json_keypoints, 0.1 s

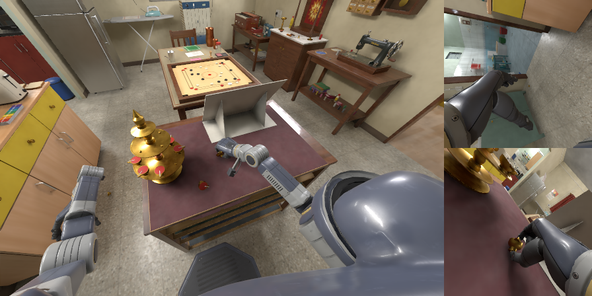R 531 -176 857, 40 5 -91, 78 51 37, 13, tips 15 27 124, 15 64 126, 6 45 63, -10 43 56, -22 41 51. L 431 468 762, -64 1 -77, -1 -100 0, 96, tips 15 12 123, 21 -106 124, 4 -106 125, -13 -107 122, -28 -104 102. Base. Head -20 50. Camera 106 -26 1438, 60 -22 -77, -34 -94 0
{"right": {"points": [482.9, -181.6, 966.3, 518.6, -184.0, 850.6, 543.9, -167.5, 862.7], "thumb": [14.9, 26.9, 124.1], "index": [15.0, 63.8, 125.5], "middle": [6.5, 45.1, 62.6], "ring": [-9.9, 42.5, 56.1], "little": [-21.6, 41.4, 51.0]}, "left": {"points": [508.2, 466.9, 853.5, 430.5, 409.8, 761.4, 431.4, 525.8, 761.8], "thumb": [15.1, 12.0, 123.1], "index": [21.1, -105.7, 124.2], "middle": [4.0, -106.2, 125.3], "ring": [-12.5, -106.9, 121.5], "little": [-28.1, -104.4, 102.2]}, "base": [0.0, 0.0, 0.000], "head": [-0.349, 0.873]}

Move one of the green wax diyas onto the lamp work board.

{"right": {"points": [482.8, -181.6, 966.6, 523.4, -180.8, 853.3, 538.9, -170.7, 860.7], "thumb": [15.5, 28.4, 123.6], "index": [15.5, 62.4, 125.0], "middle": [6.5, 45.1, 62.5], "ring": [-10.4, 42.1, 56.6], "little": [-21.2, 41.4, 51.0]}, "head": [-0.348, 0.873]}
